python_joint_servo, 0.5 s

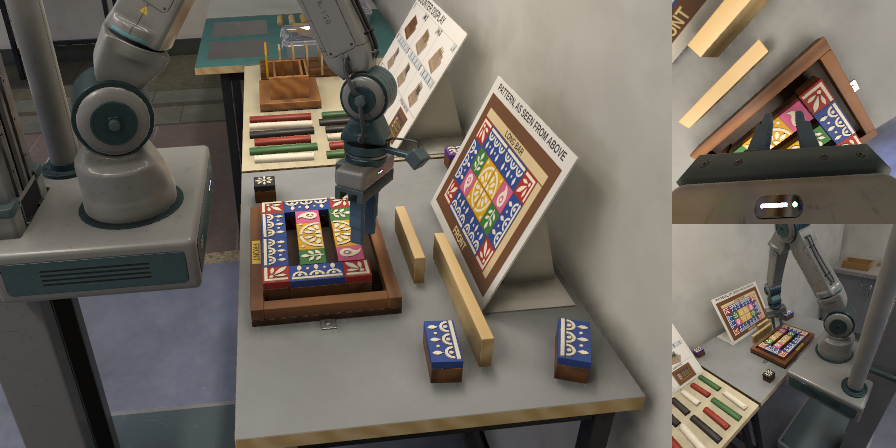R joints -13 29 -26 129 16 28 10, 427 -77 82, -6 -7 -100, -56 -82 9, 31. Torso joints 532. Base. Camera 308 -972 640, 7 85 -52, 99 -10 -3
arm.servo_j([-0.231, 0.501, -0.453, 2.247, 0.276, 0.496, 0.174])
arm.gripper.move(0.031)
torso.move(0.532)
base.move(0.000, 0.000, 0.000)

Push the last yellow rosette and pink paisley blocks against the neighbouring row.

arm.servo_j([0.015, 0.482, -0.186, 2.247, 0.208, 0.424, -0.370])
